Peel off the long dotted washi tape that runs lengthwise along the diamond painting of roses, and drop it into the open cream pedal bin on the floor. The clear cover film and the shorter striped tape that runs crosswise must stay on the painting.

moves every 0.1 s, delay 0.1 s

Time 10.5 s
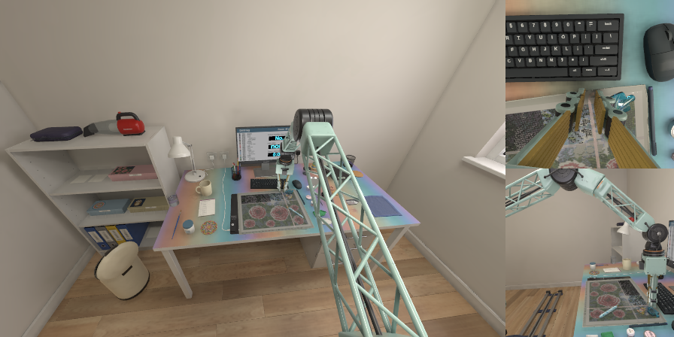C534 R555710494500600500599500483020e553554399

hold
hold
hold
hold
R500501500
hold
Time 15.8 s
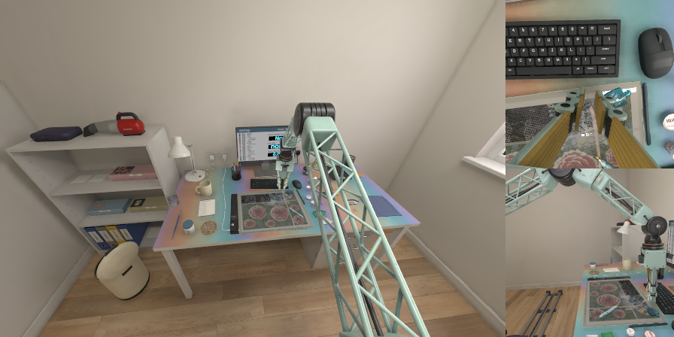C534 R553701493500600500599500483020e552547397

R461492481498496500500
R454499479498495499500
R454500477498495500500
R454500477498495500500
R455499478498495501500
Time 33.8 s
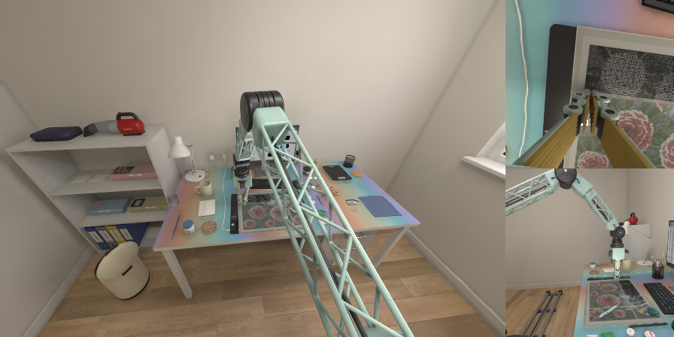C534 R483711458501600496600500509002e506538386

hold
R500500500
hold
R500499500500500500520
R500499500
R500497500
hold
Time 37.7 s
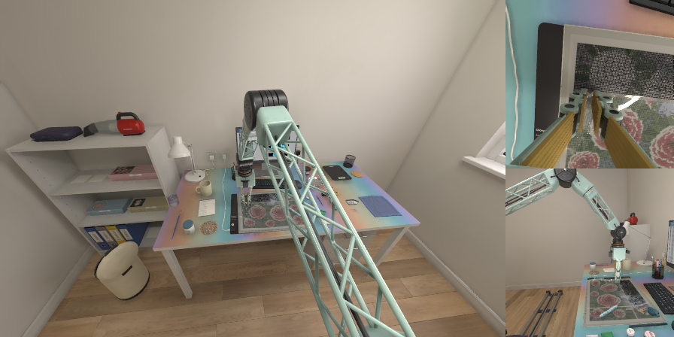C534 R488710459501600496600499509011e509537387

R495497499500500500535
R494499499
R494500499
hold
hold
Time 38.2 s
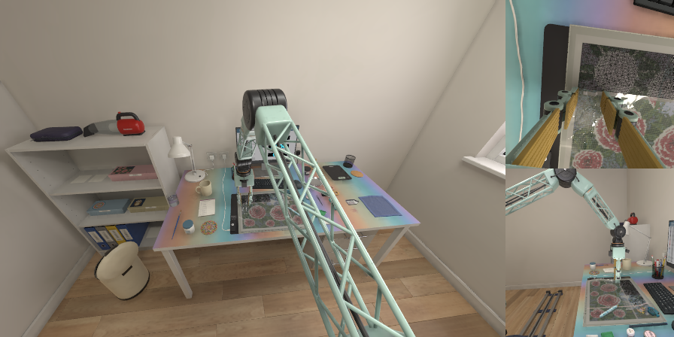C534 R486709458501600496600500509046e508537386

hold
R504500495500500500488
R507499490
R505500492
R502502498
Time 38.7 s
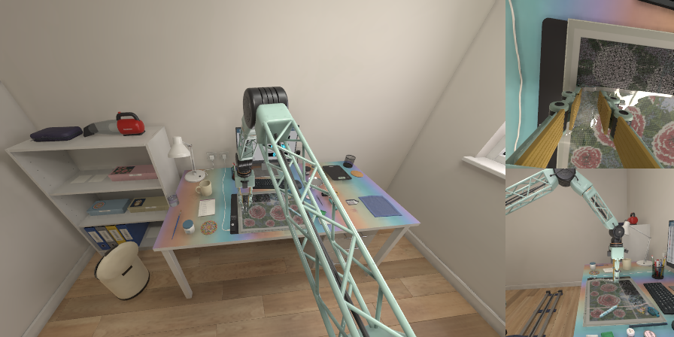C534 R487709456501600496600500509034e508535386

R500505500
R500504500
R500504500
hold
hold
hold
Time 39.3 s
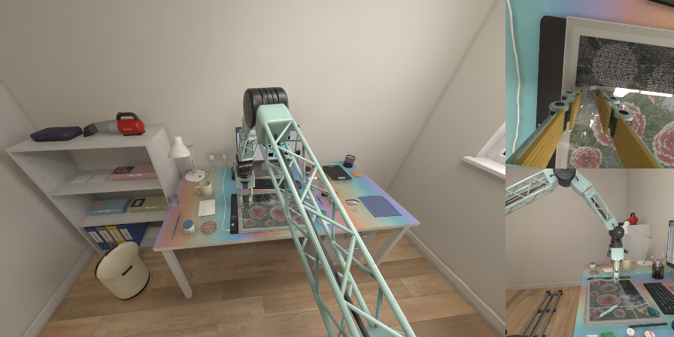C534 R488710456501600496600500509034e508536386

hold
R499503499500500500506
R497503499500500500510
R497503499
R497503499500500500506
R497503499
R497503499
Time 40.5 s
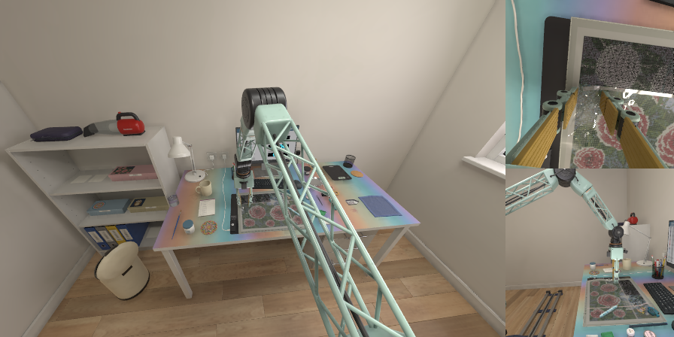C534 R486710456501600496600499509049e507536386

R503496497500500500490
R505497495500500500490
R505500496500500500494
R502502500
R500505500
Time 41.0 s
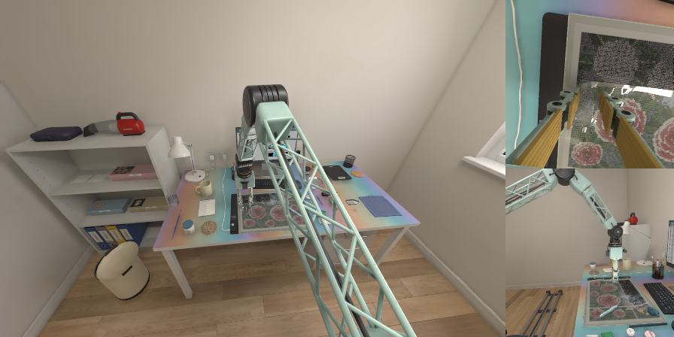C534 R487709454501600496600499509036e508534385

R499507500
hold
R500504500
hold
hold
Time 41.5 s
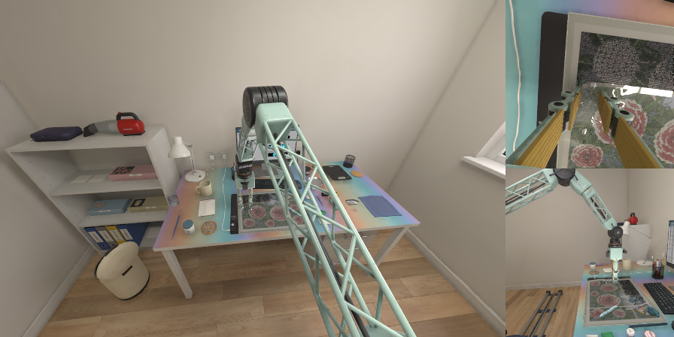C534 R487710454501600496600500509036e508534385

R499504500500500500506
R498504500500500500510
R497504500
R497503500499500500504
R497504500
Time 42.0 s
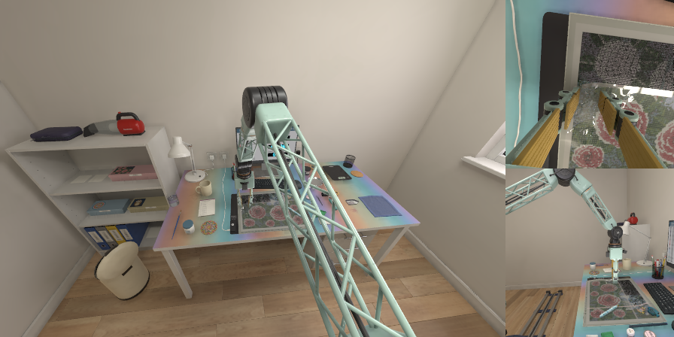C534 R487710454501600496600500509047e508535385

R498504500
R498504500
hold
hold
hold
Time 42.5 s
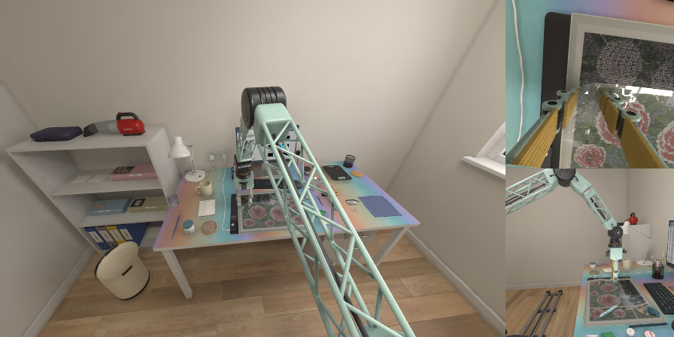C534 R486710454501600496600499509049e507535385

R500495502501499501509
R499487504501499501520
R499483508502500501500
R499486511503500501500
R500493508503500500500
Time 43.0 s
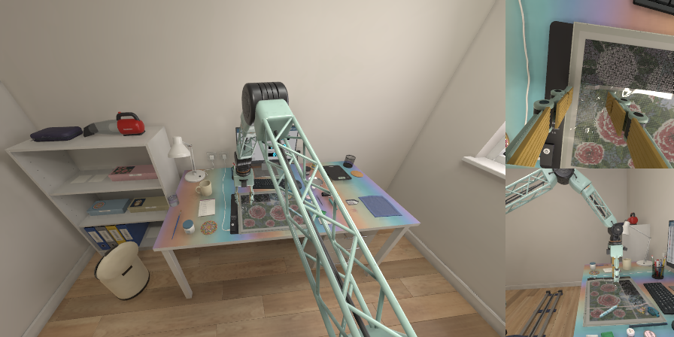C534 R485705456500600498600500509070e508532384

hold
hold
hold
R500500498506500501500
R500501496512500501500
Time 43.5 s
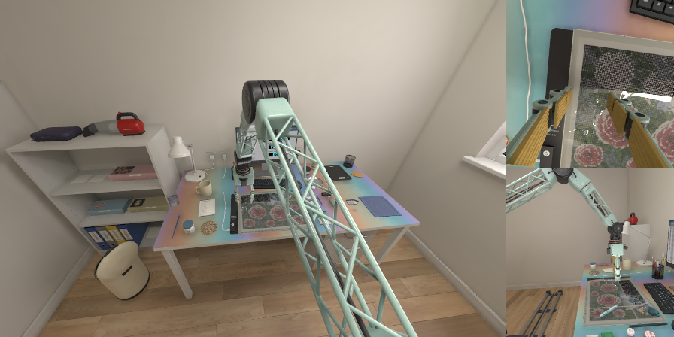C534 R485704458500600501600500509070e508530383

R501499494516500501500
R501500495517500501500
R502500496514500501500
R499500496509500501500
R497501497505500501500
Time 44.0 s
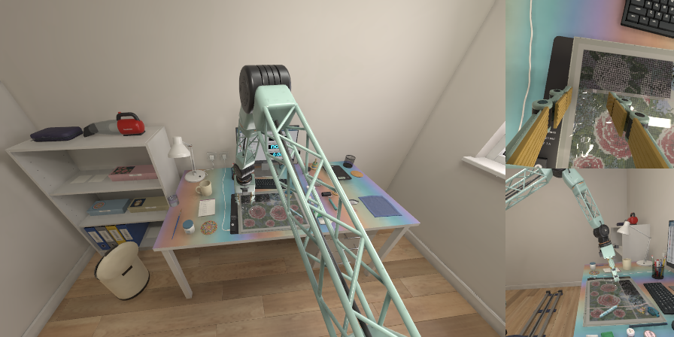C534 R486704456498596527600500509070e507521377

R498500498503500500500
R500500499503500500500
R500500499
R499500499502500500500
R500501499501500500500
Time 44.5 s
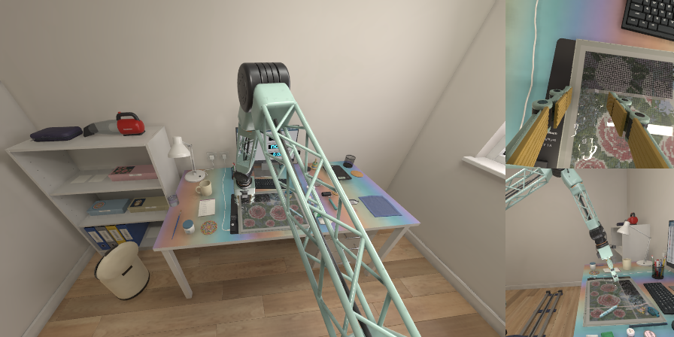C534 R486704455497594533600500509070e506520376

hold
R501500500
hold
hold
R500500501499500500483
hold
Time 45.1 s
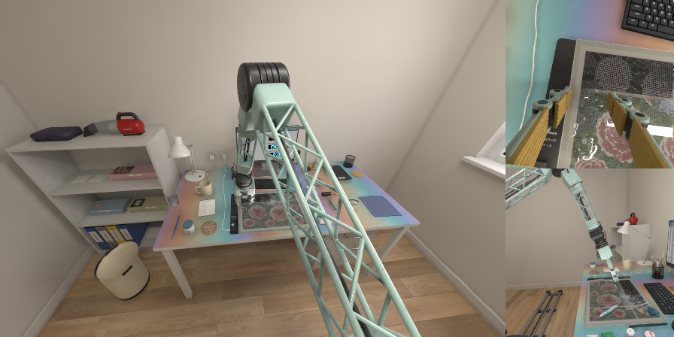C534 R486704455497594534600500509070e505519375

R500500501499500500500
hold
hold
hold
R500500501499500500497
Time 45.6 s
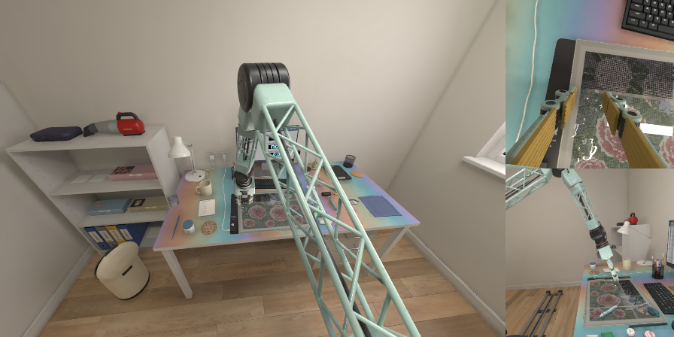C534 R486704455497594533600500509053e506520376

R500500502497500499494
R500500502496500499500
R499500502496500500495
R499500503496500500500
R498500504495500499493
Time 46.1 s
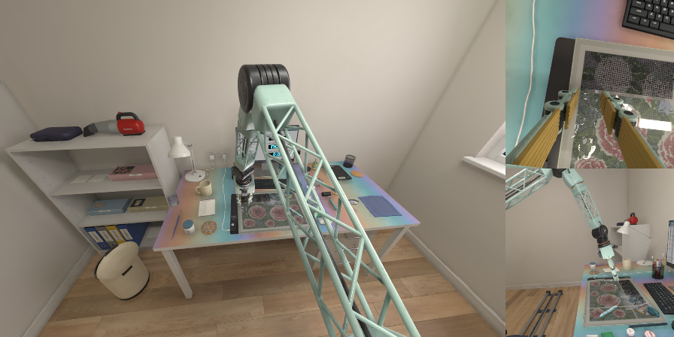C534 R485704456498596528600500509042e506521376

R498500504493500499500
R497500504492500500491
R497500505491500500500
R497500505491499499493
R497500506491499499500
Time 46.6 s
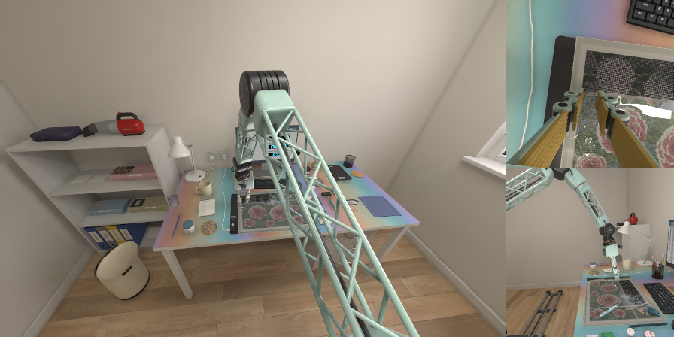C534 R484704458499599515600500509026e506525379

R498501505491500499500
R498501505492500500500
R499500503495500500500
R500500502498500500500
hold
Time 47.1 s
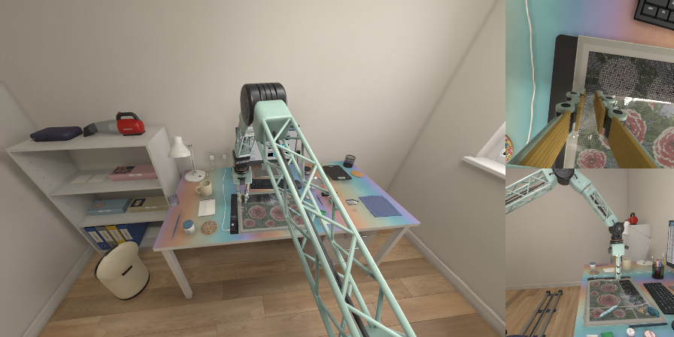C534 R483704460500600500600500510020e506533384

hold
hold
R500504500
R500507500
R498509500
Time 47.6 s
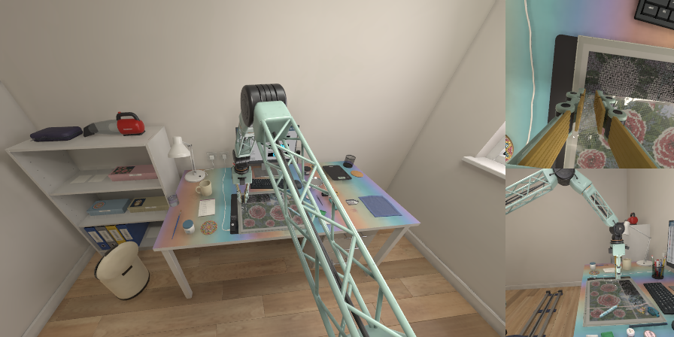C534 R483705461500600500600500510020e507533384

R497507499
R497506499
R498506500
R498505500
R499504500
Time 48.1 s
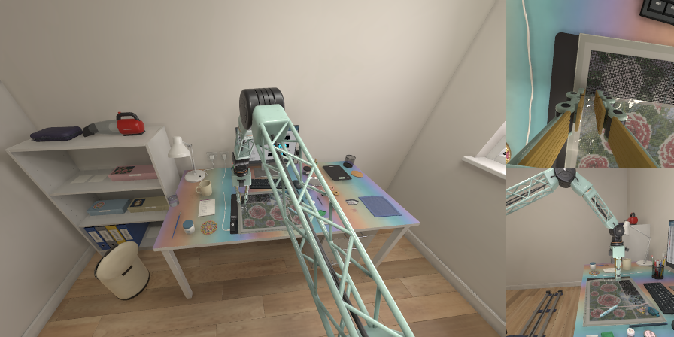C534 R482708460500600500600500510020e505536385

R499502500
R500501500
hold
hold
R503500500
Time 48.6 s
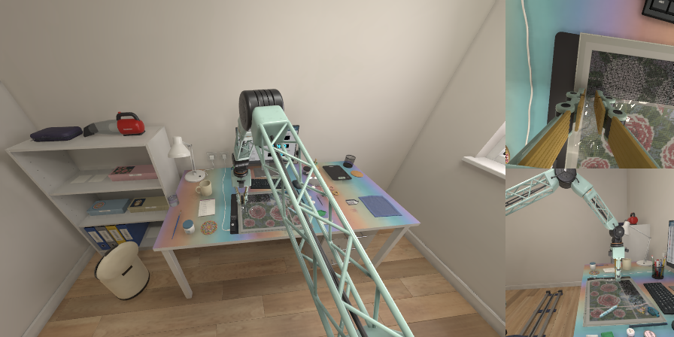C534 R481709460500600500600500510020e505537385

R505500500500500500480
R504501500
R502501500
R501502500
hold
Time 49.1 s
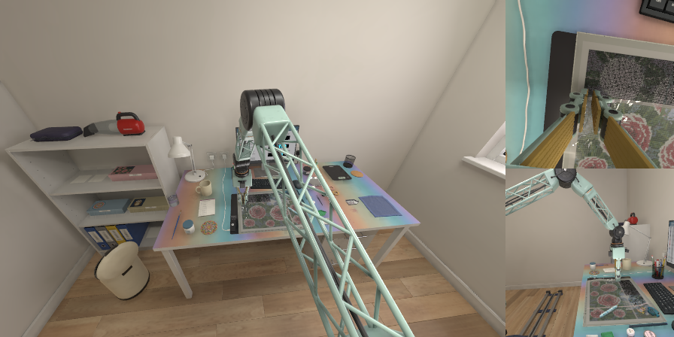C534 R483710460500600500600500510002e506537386

hold
hold
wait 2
R500498500500500500510
R501496500500500500540
R503494500
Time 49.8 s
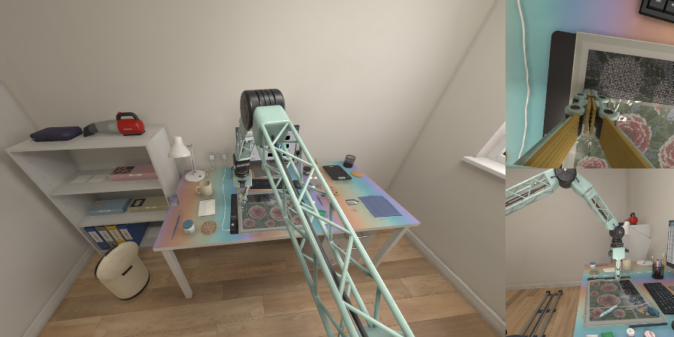C534 R483710460500600500600500510000e506537386

R505492500500500500540
R508493501500500500540
R511495501500500500540
R508498501499500500537
hold
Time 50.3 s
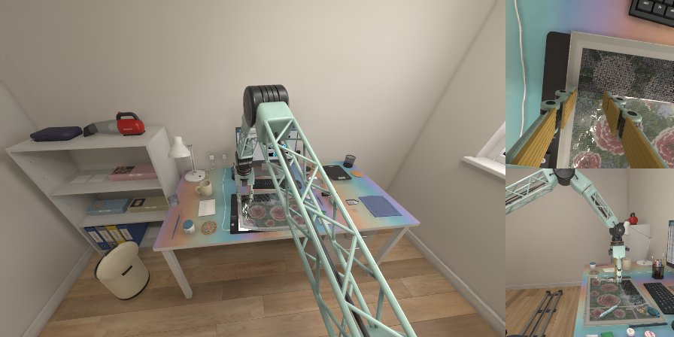C534 R487706460500600500600500510061e509534385

hold
hold
hold
hold
hold
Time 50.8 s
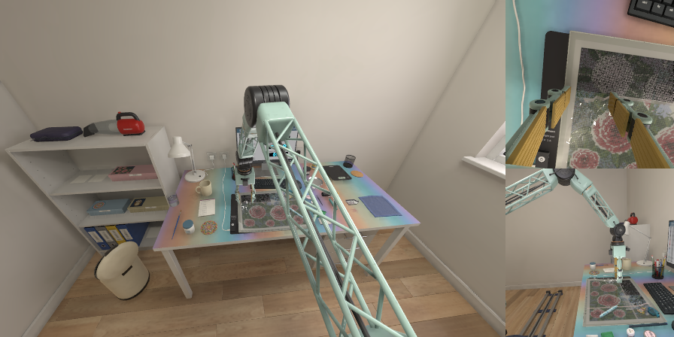C534 R487706461500600499600500510076e509534385

hold
hold
R499500501
R490500505
R480499510
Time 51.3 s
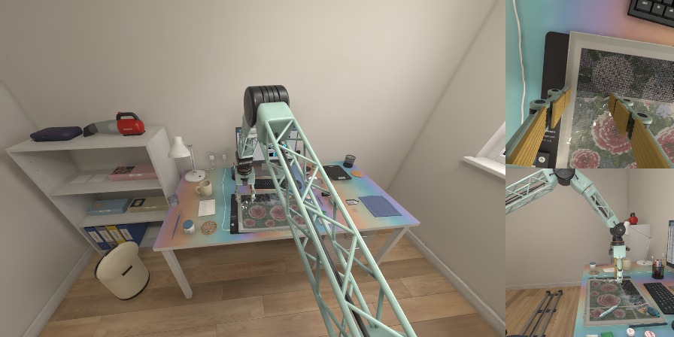C534 R486706461500600499600500510076e509534385

R472499513
R468499516
R467500517
R469499515
R475500512
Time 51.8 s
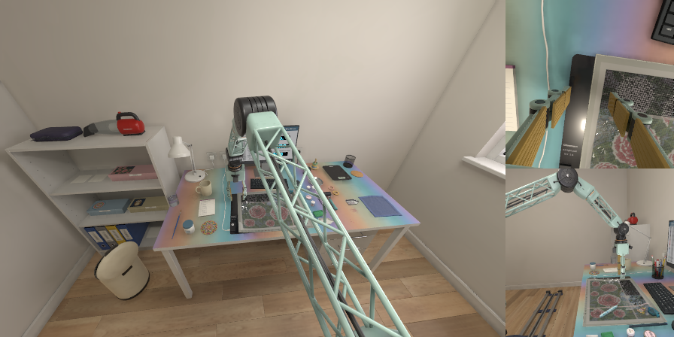C534 R471706469501600498600500510076e501542386

R481499509
R490500505
hold
hold
hold
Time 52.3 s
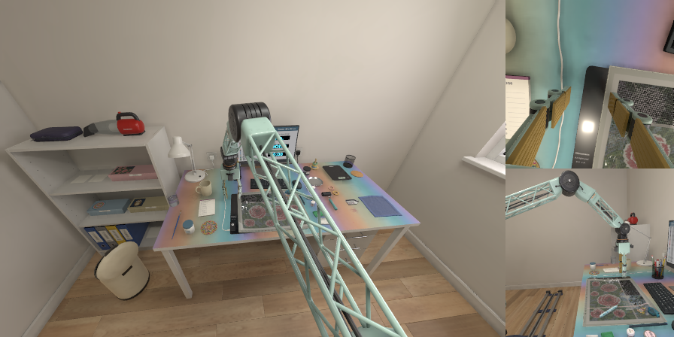C534 R464705472500600499600500510076e496547387

R509493494501500500487
R519486487501500500468
R528481481
R532485480499500500460
R533492480498500500469
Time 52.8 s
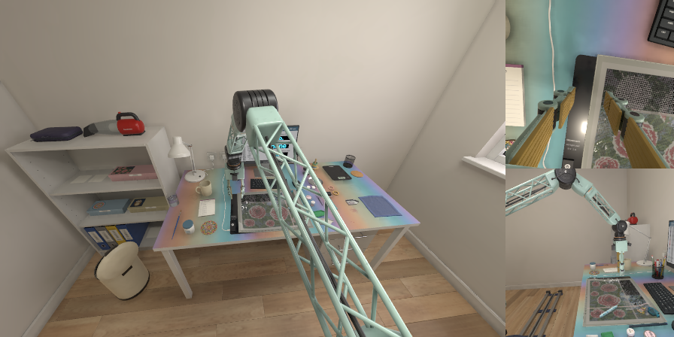C534 R473700466500600501600500510052e501537384

R532498483499500500479
R523504488
R513507493
R505512498
R501514500
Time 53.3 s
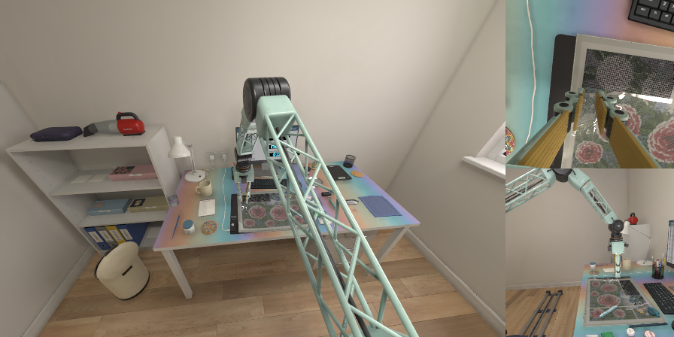C534 R485701459499600501600501510024e509528382

R499512501499500499500
R499511500
R500510499
R500509500
R500505500
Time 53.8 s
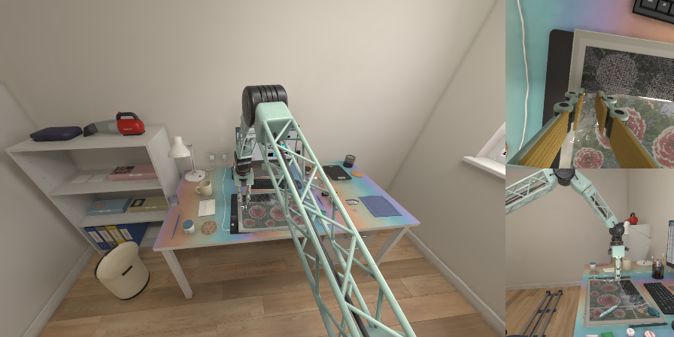C534 R485707459500600499600500510024e508534385

hold
hold
hold
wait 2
R500495501
R500490501500500500496
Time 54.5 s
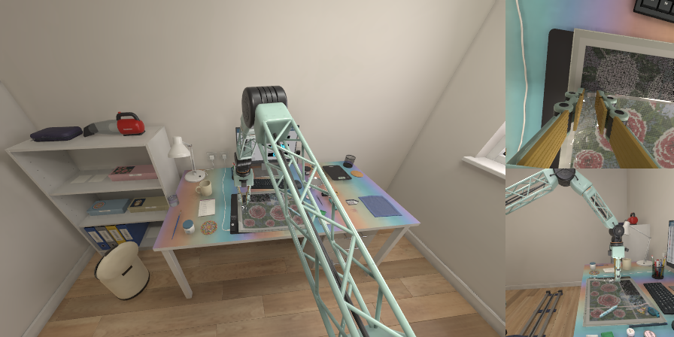C534 R485708459500600500600500510024e507535385

R500488501
R499490500
R499496500
R499501500
R498506500
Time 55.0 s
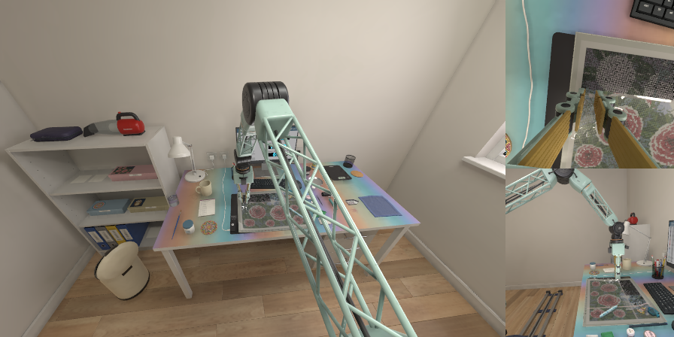C534 R485703460500600500600500510020e508531384

R497508499
R498510500
R499510500
R499509500
R499507500
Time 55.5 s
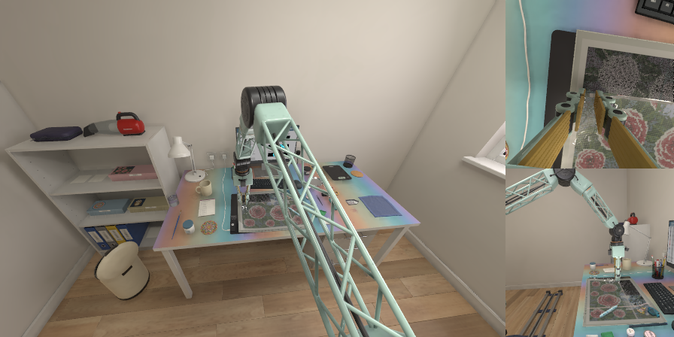C534 R484707459500600499600500510020e507535385

R500505500
hold
hold
hold
hold
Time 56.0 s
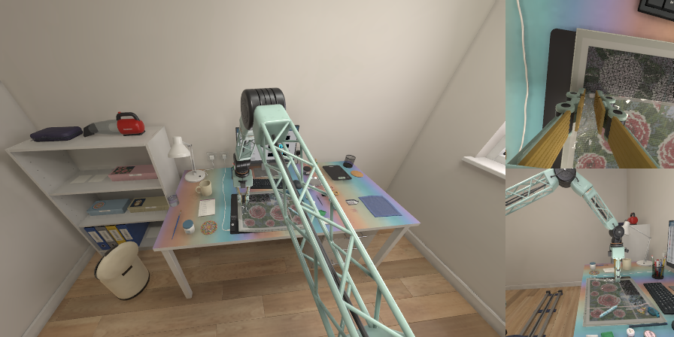C534 R484709459500600500600500510020e506536385

hold
R500502500
R500503500500500500490
R500503500500500500490
R500501500500500500490
R500501501500500500495
hold
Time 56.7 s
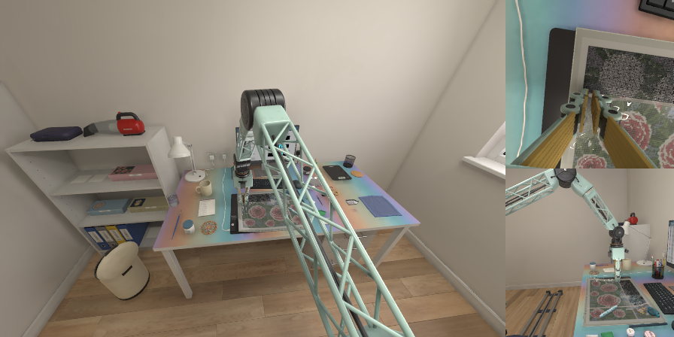C534 R484710459500600499600500510005e506537386

R500501500
hold
hold
R500499500
R501497501
R503496505
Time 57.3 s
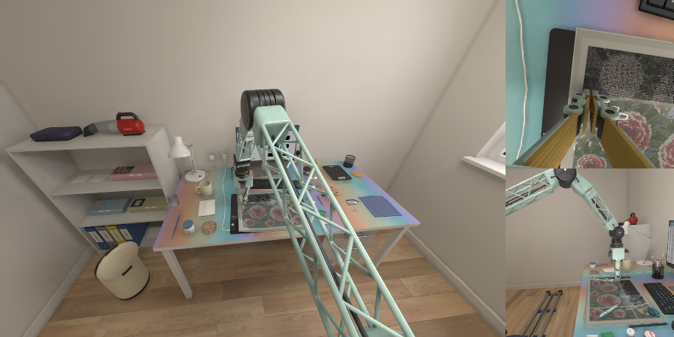C534 R484710460500600499600500510001e506537386

R506497508
R507498509
R507499508
R504499505
hold
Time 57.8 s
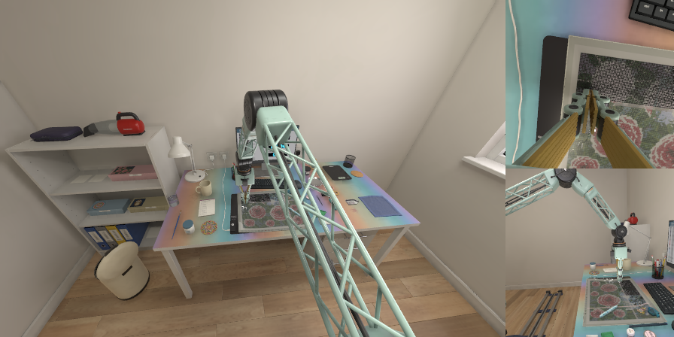C534 R487709463500600499600500510001e509538387

hold
hold
hold
R503499506
R507499511
